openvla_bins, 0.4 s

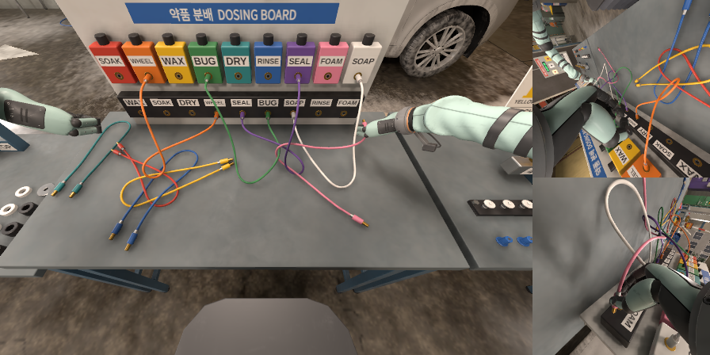R 306 -150 602, 11 -31 95, -96 21 18, 6, tips 15 33 104, 15 52 93, 4 51 106. L -348 -111 392, -1 -30 95, -95 -31 -11, 0, tips 15 -31 91, 15 -48 92, 5 -37 63. Base. Head 0 45. Camera 1328, 0 -58 -81

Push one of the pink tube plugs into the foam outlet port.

100 114 148 128 128 128 0 128 128 128 128 128 128 128 128 128 128 128 128 128 128 128 1 128 128 128 128 128 128 128 128 128 128 128 128 128 128
